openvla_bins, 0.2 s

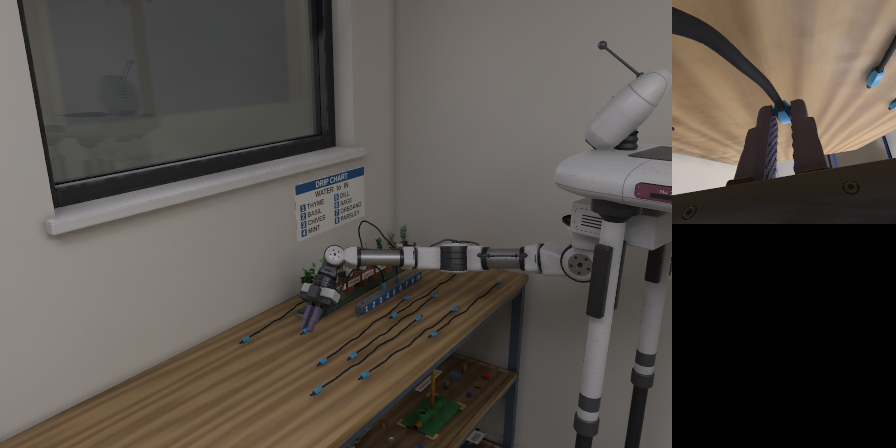R -82 298 1621, -35 88 -33, 84 14 -52, 13. Base. Camera 1660, -3 -96 -28

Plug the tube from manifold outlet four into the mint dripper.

136 110 121 145 111 113 0 128 128 128
